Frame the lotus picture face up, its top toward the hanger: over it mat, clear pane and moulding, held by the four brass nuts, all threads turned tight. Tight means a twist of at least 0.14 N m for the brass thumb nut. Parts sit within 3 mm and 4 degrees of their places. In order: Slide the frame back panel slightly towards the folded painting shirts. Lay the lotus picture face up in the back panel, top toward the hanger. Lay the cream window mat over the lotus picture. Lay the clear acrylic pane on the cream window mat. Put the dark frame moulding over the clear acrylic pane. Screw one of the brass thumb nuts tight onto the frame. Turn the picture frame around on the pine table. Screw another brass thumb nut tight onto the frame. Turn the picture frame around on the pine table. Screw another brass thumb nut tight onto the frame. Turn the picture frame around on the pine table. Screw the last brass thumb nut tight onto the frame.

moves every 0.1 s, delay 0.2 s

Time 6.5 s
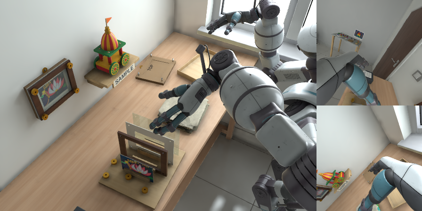C545 R571699580425537446459537583119t521486652i530630654m506630655e662777594 L500677422419557513516500599119t521514652i530370654m506370654e584641337

hold
B498502500
B494508500
B488516500
B482523500
B477529500
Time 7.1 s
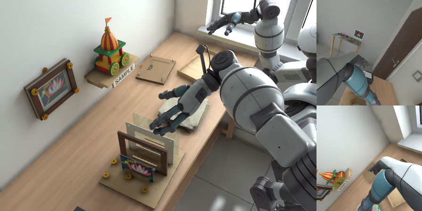C545 R571699578425537446459538583119t521486652i530630654m506630655e662777593 L500677421419557513516500599119t521514652i530370654m506370654e584641335

B475532500
B474533500
B475531500
B478528500
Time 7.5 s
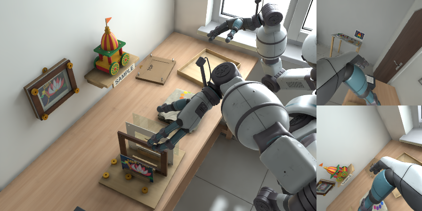C545 R570699562425537446459537583119t521486652i530630654m506630655e661777579 L499677404419557513516500599119t521514652i530370654m506370654e583641321

B483522500
B489515500
B495507500
hold
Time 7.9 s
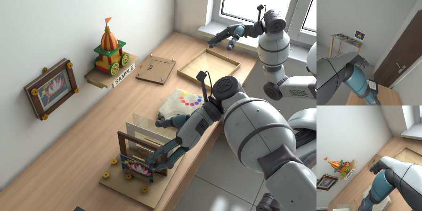C545 R569699547424537446459537583119t521486652i530630654m506630655e659777563 L498677389419557514516499599119t521514652i530370654m506370654e582641306

hold
hold
hold
hold
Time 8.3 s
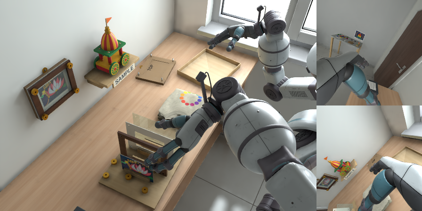C545 R569699547424537446459538583119t521486652i530630654m506630655e659777561 L498677389419557513516500599119t521514652i530370654m506370654e582641303

hold
hold
hold
R500497500 L500498500
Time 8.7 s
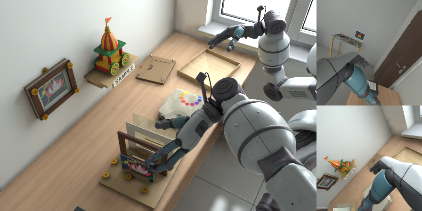C545 R569699547425537446459537583119t521486652i530630654m506630655e659777561 L498677389419557513516500599119t521514652i530370654m506370654e582641304

R500492499e502492501 L500493499e503490500
R501486499e505485501 L501487499e504482500
R501481500e506480500 L502481499e503477500
R501478500e504477501 L501477500e503476500
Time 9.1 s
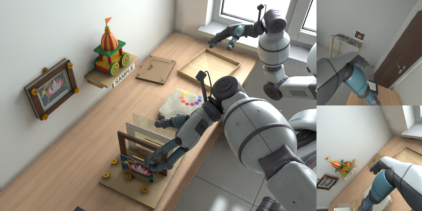C545 R569696546424537446459537583119t521486652i530630654m506630655e660774562 L498674389419557513516500599119t521514652i530370654m506370654e583637304

R500473500e501473503 L500473500e504474501
R500474500e500474502 L500474500e503476500
R500475500e501475501 L500475500e502477500
R500477500e503477500 L500477500501500501500e501478500
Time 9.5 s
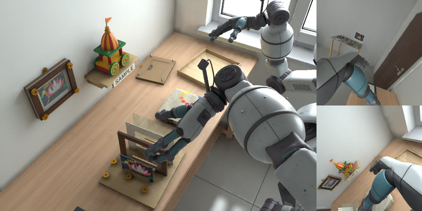C545 R569685546425537446459537583119t521486652i530630654m506630655e660763563 L498663389419557513516500599119t521514652i530370654m506370654e584626304

R500477500501500501500e503478499 L500478500e501477500
R500478500e503478499 L500478500e501477500
R500480500e504479499 L500479500e500478500
R500479500e503478499 L500479500e500478500
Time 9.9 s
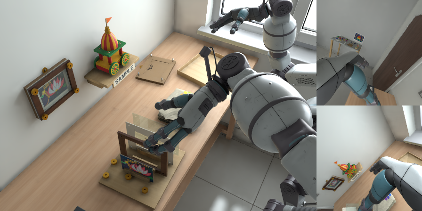C545 R569676546424537446458536583119t521486652i530630654m506630655e661755563 L498655389418556514516499599119t521514652i530370654m506370654e584619304

R500478500e502477500 L500478500e500478500
R500479500e503478499 L500479500e500479500
R500479500e504478499 L500480500e500479499
R500479500e504478498 L500480500e499478499
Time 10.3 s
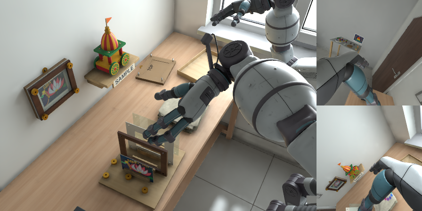C545 R569667546424537446458536583119t521486652i530630654m506630655e662746563 L498645389418556514516499599119t521514652i530370654m506370654e585610304

R501478500e504476498 L500478500e500477499
R500479500e505477498 L500478500e499477500
R500480500e506478497 L500479500e499477500
R500481500e507478496 L500480500e498476500
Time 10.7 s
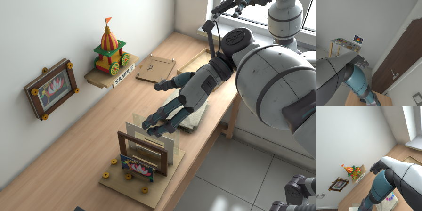C545 R569658546424537446458536583119t521486652i530630654m506630655e663736562 L498637388418556514516499599119t521514652i530370654m506370654e584600304

R500483500e509479495 L500482500e497475500
R500486500e511481493 L499486501e495476501
R499493501499500499500e510487493 L499492501499500499500e495481502
R499500501e506495496 L499498502e496489502
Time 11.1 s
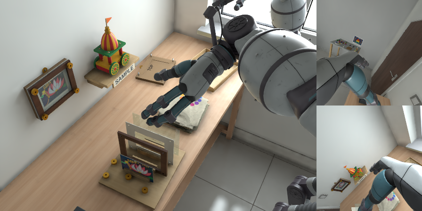C545 R569649546424537446458536583119t521486652i530630654m506630655e668725560 L498628389418556514516499599119t521514652i530370654m506370654e583587304

L499501502e499497501
hold
R500496500
hold
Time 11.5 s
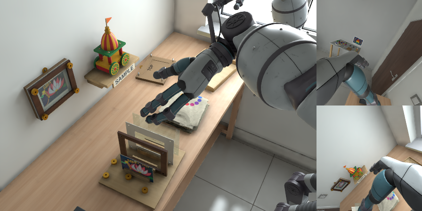C545 R569650547425537446459538583119t521486652i530630654m506630655e670724558 L498628389419557513516500599119t521514652i530370654m506370654e582585305

hold
B502503502
B507508507
B513515513
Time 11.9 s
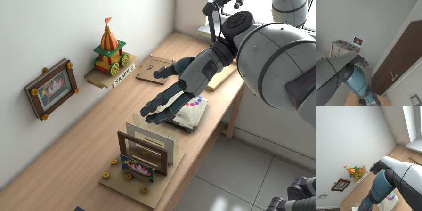C545 R569649547425537446458537583119t521486652i530630654m506630655e669724559 L498627389419557513515500599119t521514652i530370654m506370654e582585305

B519522518
B523528522
B526533525
R498500499 B528535528
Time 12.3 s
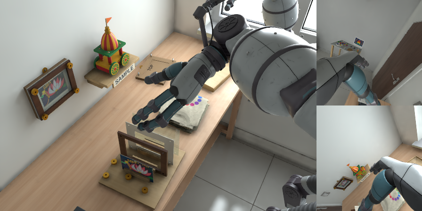C545 R555649541427537443455537581119t521486652i530630654m506630655e658724557 L491627381418557510511500599119t521514652i530370654m506370654e579585301

B528535528
B528534528
B526532525
B523528523
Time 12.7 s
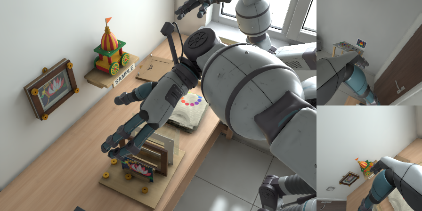C545 R526650527432537437449537577119t521486652i530630654m506630655e629724552 L475628362418557503504500600119t521514652i530370654m506370654e570585290

L501500500 B518523518
B513516513
B507509507
hold
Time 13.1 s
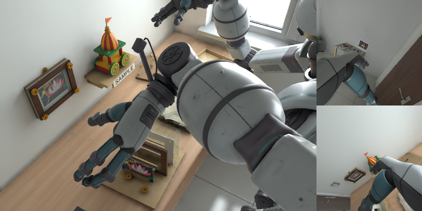C545 R505650515436537433444538574119t521486652i530630654m506630655e604724546 L464628347418557498497500600119t521514652i530370654m506370654e564585281

hold
hold
hold
hold
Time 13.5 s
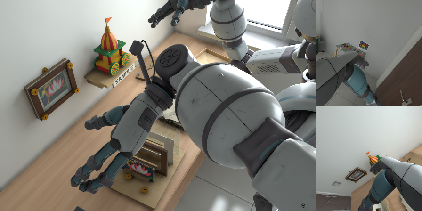C545 R504649514436537432443537573119t521486652i530630654m506630655e600724545 L464627346418557497496500600119t521514652i530370654m506370654e563585279

hold
hold
hold
hold
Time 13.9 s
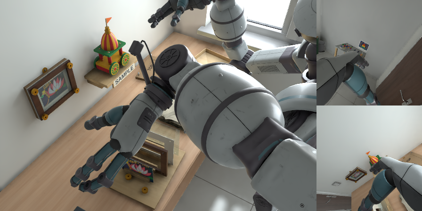C545 R503650514436537432443537573119t521486652i530630654m506630655e600724545 L464628345418557497496500600119t521514652i530370654m506370654e563585279

hold
hold
hold
Ri502500500m501500500
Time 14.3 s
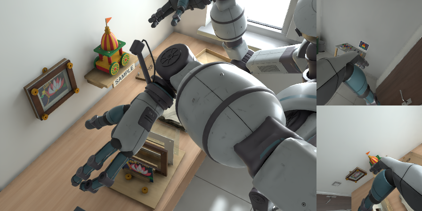C545 R504649514436537432443537573119t521486652i530630654m506630655e600724545 L464627346418557497496500600119t521514652i530370654m506370654e563585279

Ri503500500m502500500
Ri503500500m503500500
hold
hold
hold
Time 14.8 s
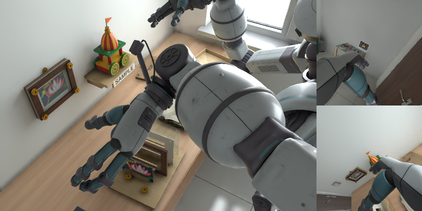C545 R504649514436537432443537573119t521486652i533629654m508630655e600724545 L464627346418557497496500600119t521514652i530370654m506370654e563585279

hold
R500506504501501500500t500501500i500496501m500499500e513498509
R501513510502503499500t500504501i500492501m500495500e527497517
R502524519503506498500t500508501i500490501m500492500e533503514
R503532526505508498500t500510501i501490500m500490500
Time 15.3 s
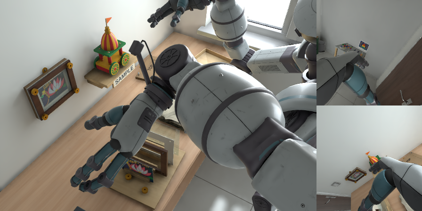C545 R503651515436538433444537575119t521487652i533627654m509630654e602724546 L464628345418557497496500600119t521514652i530370654m506370654e563585279

R502539529506510498500t500511501i501490500m500489500
R502540530506511498500t500510500i500490500m500489500
R502542531506511497500t500511500i500489500m500489500
R502542531507511497500t500511500i500489500m500489500
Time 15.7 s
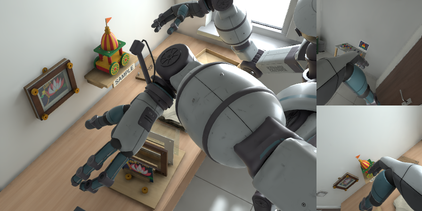C545 R504665526429544445455532583096t522499653i534613655m509617654e616727550 L464627346418557497497500600119t521514652i530370654m506370654e563585279

R502542532507511498500t500511500i500489500m500489500
R502541531506511498500t500510500i500490500m500489500
R502541531506511497500t500510500i500489500m500489500e522517487
R501542531507511497500t500510500i500495500m500489500
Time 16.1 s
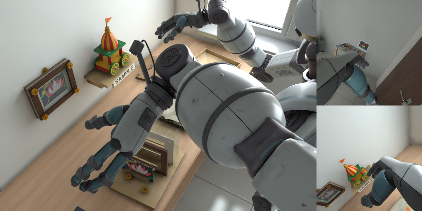C545 R505683541424551460470525592069t522512653i534600655m509604655e630733548 L464627346418557497497500600119t521514652i530370654m506370654e563585279

R500543531507511497500t500509500i500495500m500495500
R501542531506511498500t500502500m500495500
R501542531506511498500t500503500
R501543531507511497500i500498500e515509491
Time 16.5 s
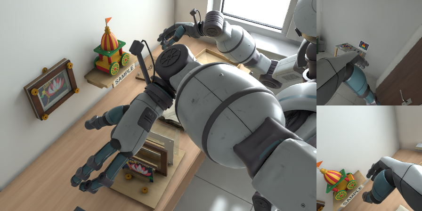C545 R505701555421558477485517597048t522523653i534592655m509593655e639739544 L464628345418557497497500600119t521514652i530370654m506370654e563585279

R500542531507511497500t500509499i500495499m500496499e512508492
R500542532507512498500t500502500i500500499m501500500e509509490
R500542531506512498500i500501500m500501500e506510488
R501542531506511498500e503510487
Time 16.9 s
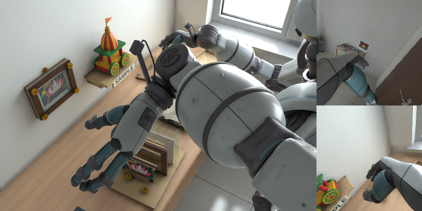C545 R506719569421562495500508600040t522528653i534587654m509589654e646743540 L464627346418557497496500600119t521514652i530370654m506370654e563585279

R500542531507511498500t500498500m500501500e501509487
R500544531507511498500e497509487
R500542531507511497500e494509488
R500543531506512497500e491509488
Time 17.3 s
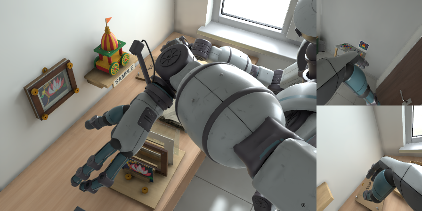C545 R506737583424564513516498599044t521526653i534590655m509590654e649747535 L464627346418557497496500600119t521514652i530370654m506370654e563585279

R499540530506511498500e488507488
R499537528506510498500e488506489
R499529520505508499500e489505492
R500519513503505499500
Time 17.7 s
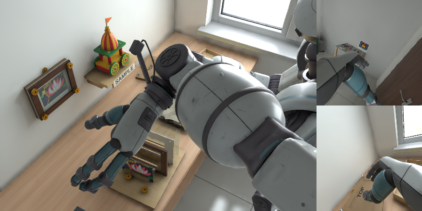C545 R506755597430565530530489595044t521526653i534590655m509590654e646750531 L464627346418557497496500600119t521514652i530370654m506370654e563585279

R500508507501503500500
hold
hold
hold
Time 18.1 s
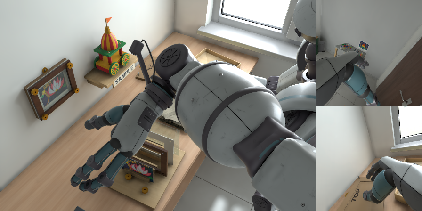C545 R506762602433564537536485592044t521526653i534590655m509590654e643752529 L464627346418557497496500600119t521514652i530370654m506370654e563585279

R499500500
hold
R499501500
R498505501
R495510503500499500500
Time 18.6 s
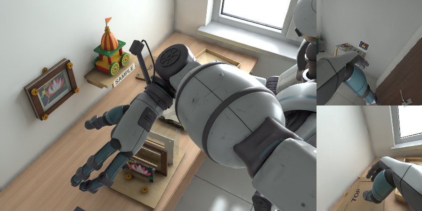C545 R506762602433564537536485592044t521526653i534590655m509590654e642752528 L464627346418557497496500600119t521514652i530370654m506370654e563585279

R492516505
R491520506500499500500
R493519504500499500500
R496515502
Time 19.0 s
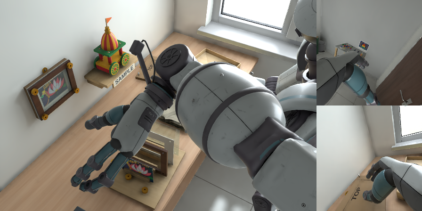C545 R504766603433564536535485592044t521526653i534590655m509590654e641752528 L464627345418557497496500600119t521514652i530370654m506370654e563585279

R499510500e500499501
R500506499e501499502
R500505500t498499500e501500500
Rt497499500
